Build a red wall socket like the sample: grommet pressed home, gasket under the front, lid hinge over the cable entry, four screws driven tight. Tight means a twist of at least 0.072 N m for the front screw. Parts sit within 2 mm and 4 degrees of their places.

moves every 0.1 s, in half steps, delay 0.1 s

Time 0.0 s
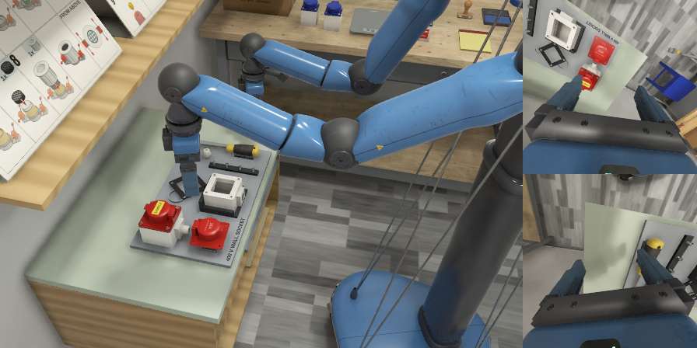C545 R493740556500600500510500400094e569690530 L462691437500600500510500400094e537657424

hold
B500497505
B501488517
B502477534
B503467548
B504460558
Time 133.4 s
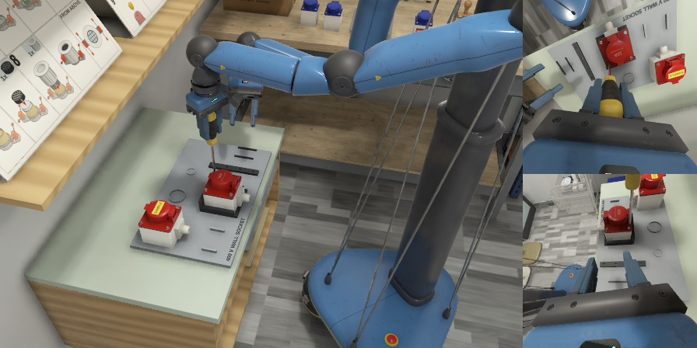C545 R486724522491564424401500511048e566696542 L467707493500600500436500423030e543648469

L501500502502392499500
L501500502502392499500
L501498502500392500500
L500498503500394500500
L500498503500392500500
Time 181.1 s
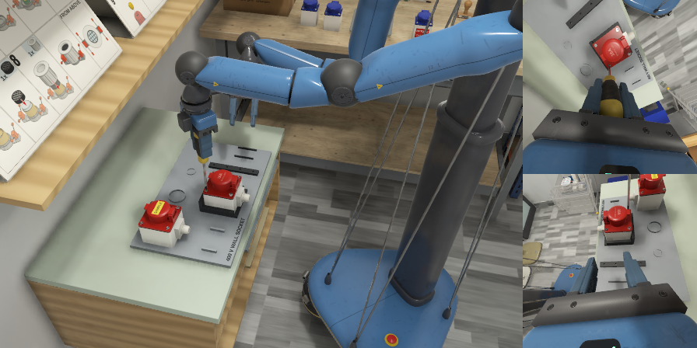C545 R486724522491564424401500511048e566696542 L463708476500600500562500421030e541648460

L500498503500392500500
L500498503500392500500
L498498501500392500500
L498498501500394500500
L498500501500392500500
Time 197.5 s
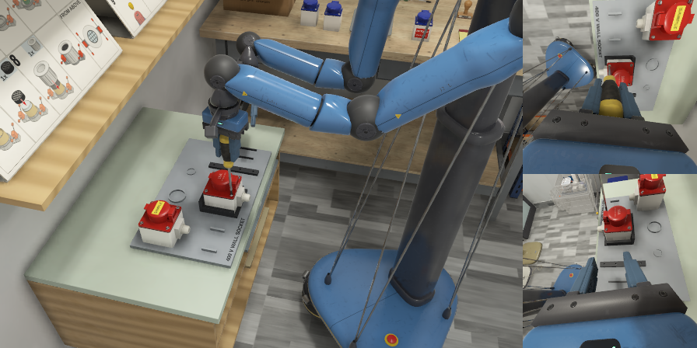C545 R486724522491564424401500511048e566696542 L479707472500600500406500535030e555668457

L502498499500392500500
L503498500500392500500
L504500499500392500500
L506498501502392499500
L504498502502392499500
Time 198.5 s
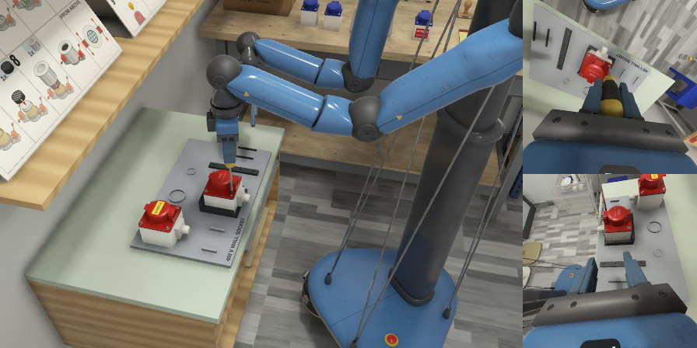C545 R486724522492564424401500511048e566696542 L480707472500600500515500401030e556668457

L500500503500394500500
L500498503500392500500
L500498503500392500500
L498498501500392500500
L497498502500392500500
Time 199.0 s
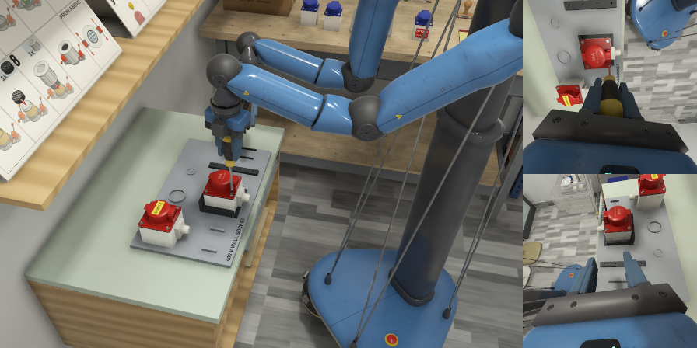C545 R486724522491564424401500511048e566696542 L480707472500600500593500463030e556668457

L498500501500392500500
L498500501500392500500
L497500500500400500500
L500504500500438500500
L502510499500486500500
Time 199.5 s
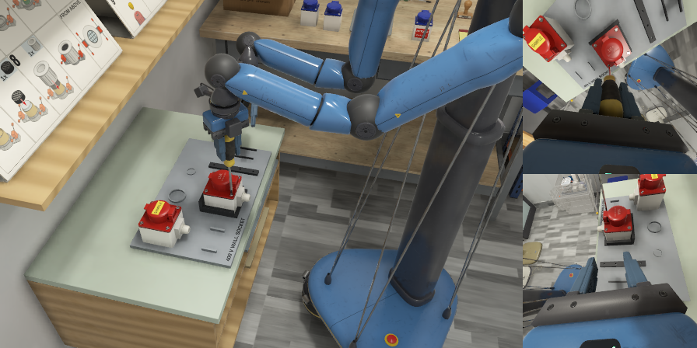C545 R486724522491564424401500511048e566696542 L479707473500600500580500559030e555667457

L503508500498542501500
L503506500500588500500
L503504500500606500500
L502504499500610500500
L502504499500610500500
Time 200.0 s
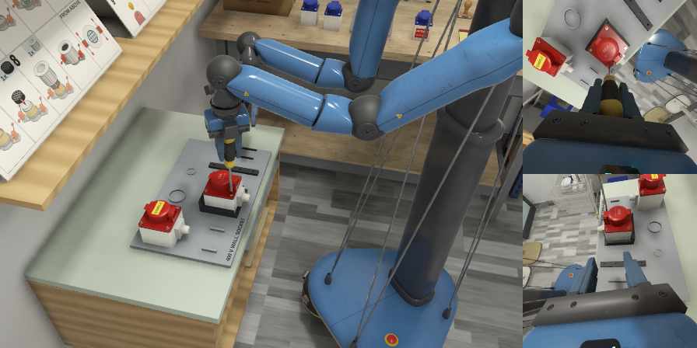C545 R486724522491564424401500511048e566696542 L479708473499600500598501518030e556668457

L503504498500608500500
L503504498500610500500
L500504497500610500500
L500504497499610498500
L500504497499610498500
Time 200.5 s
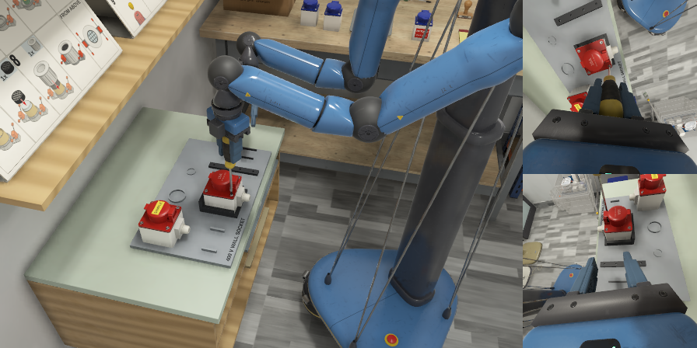C545 R486724522491564424401500511048e566696542 L480708472499600500565500424030e556669457

L500504497500608500500
L500504497502610499500
L499504498500610500500
L499504498500610500500
L499504498499610498500
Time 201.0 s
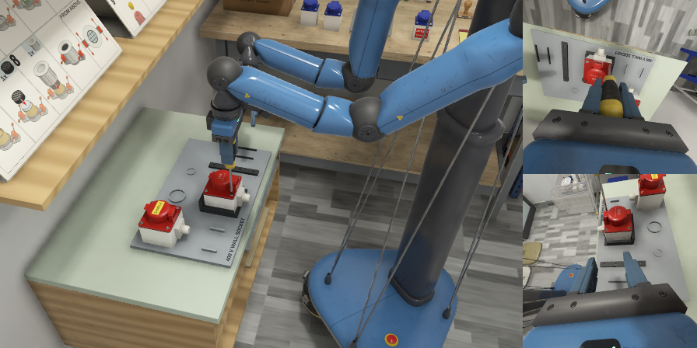C545 R486724522491564424401500511048e566696542 L480708472499600500468500405030e556669457

L497504500499610498500
L497504500500610500500
L499504498500610500500
L497504500500608500500
L498504501500608500500
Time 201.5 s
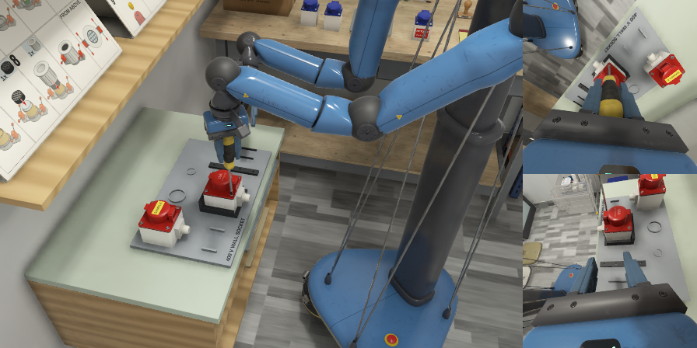C545 R486724522491564424401500511048e566696542 L479708471500600500402500480030e556668457

L498504501500610500500
L498504501500610500500
L500504503500610500500
L500504503500602500500
L501504502500564500500
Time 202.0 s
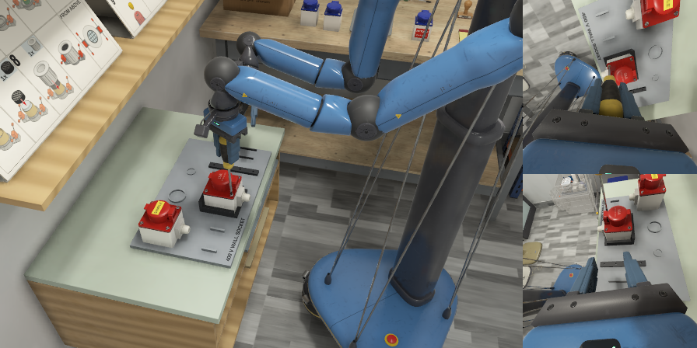C545 R486724522491564424401500511048e566696542 L478708472500600500433500574030e555668457

hold
L500504500500504500500
hold
L500502500
L500498500
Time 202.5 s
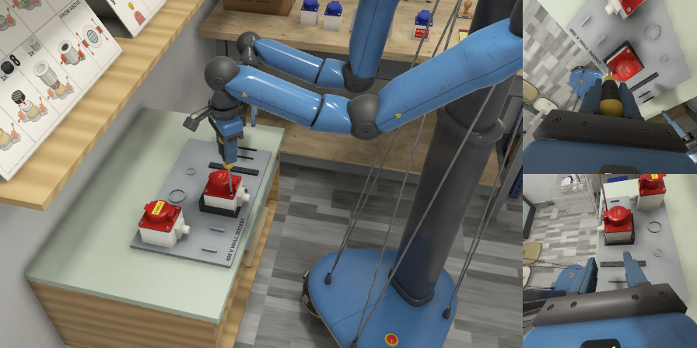C545 R486724522491564424401500511048e566696542 L478708472500600500456500590030e555667457

L500492500500494500500
L502492499500454500500
L500494497500412500500
L502498496500396500500
L503498498500394500500
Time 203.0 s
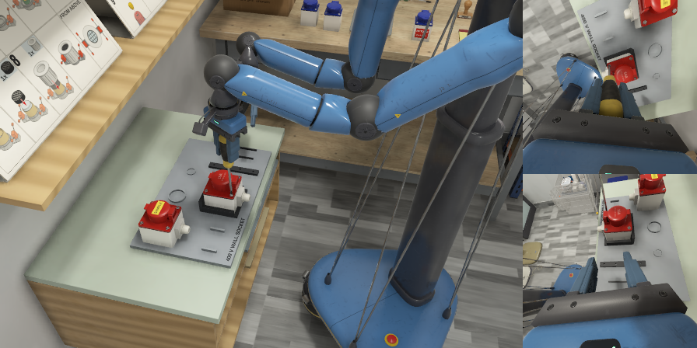C545 R486724522492564424401500511048e566696542 L478707472500600500421500562030e555667457

L503500498500392500500
L502498499500392500500
L502498499500392500500
L503498500500392500500
L504500499502392499500
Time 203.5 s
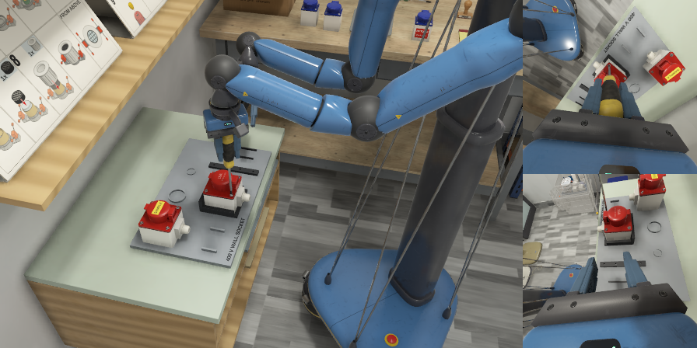C545 R486724522491564424401500511048e566696542 L479707471500600500407500463030e555668457

L504500499502392499500
L503498500500392500500
L502498503500392500500
L502500503500392500500
L502500503500394500500
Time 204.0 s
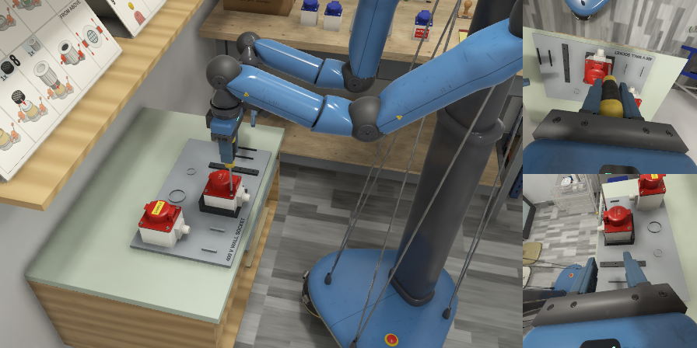C545 R486724522491564424401500511048e566696542 L480707472500600500484500401030e556668457

L502498503500392500500
L501498502500392500500
L500498503500392500500
L500498503500392500500
L500500503500392500500
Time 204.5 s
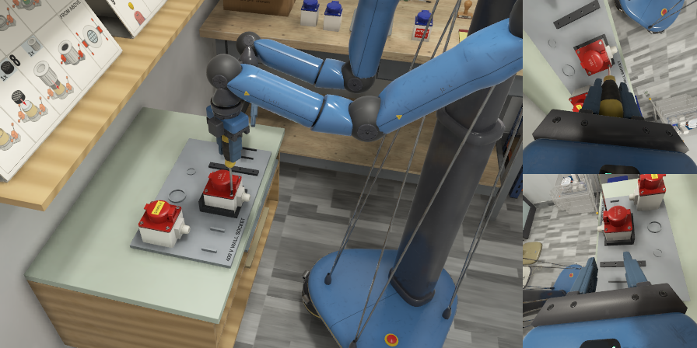C545 R486724522491564424401500511048e566696542 L480707472500600500577500436030e556668457

L498500501500392500500
L497498502500392500500
L498498501500392500500
L498498501500392500500
L497500500500400500500
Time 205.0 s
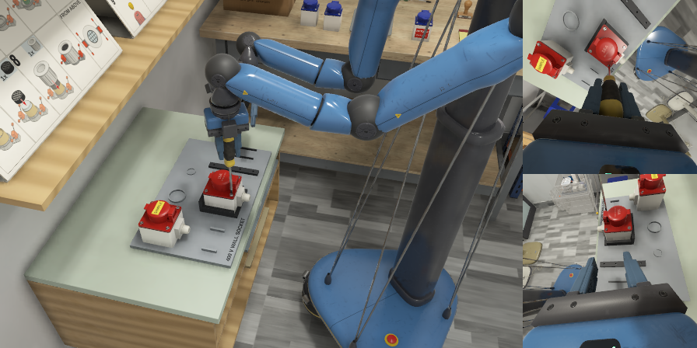C545 R486724522491564424401500511048e566696542 L479707473500600500594500534030e555668457

L500506500500438500500
L502510499500486500500
L503506500498542501500
L503506500500588500500
L503504500500606500500
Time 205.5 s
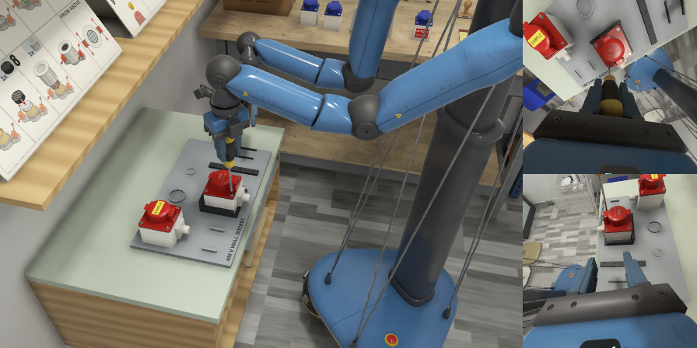C545 R486724522491564424401500511048e566696542 L479708473500600500588501547030e555668457

L503504498500608500500
L503504498500610500500
L502504499500610500500
L502504499499610498500
L500504497499610498500
